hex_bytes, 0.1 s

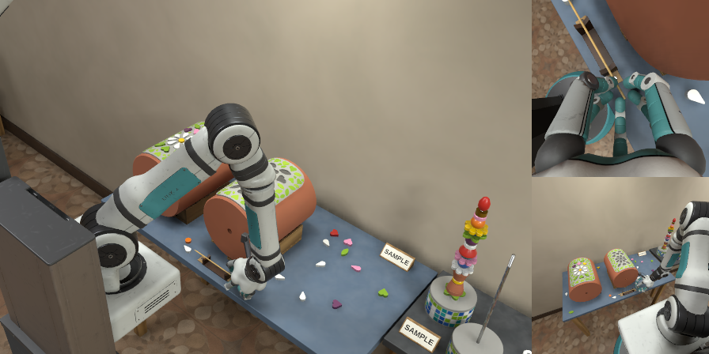R -21 1271 1169, -27 81 52, 73 53 -44, 25, tips 0 -21 147, 20 -6 147, 12 16 147, -12 16 147, -19 -6 147. Base. Camera 1298, 3 61 79, 100 -4 0

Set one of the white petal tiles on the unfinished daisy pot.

80383A7D1800800800D81800800800800800800800800800800800800800800800800800800
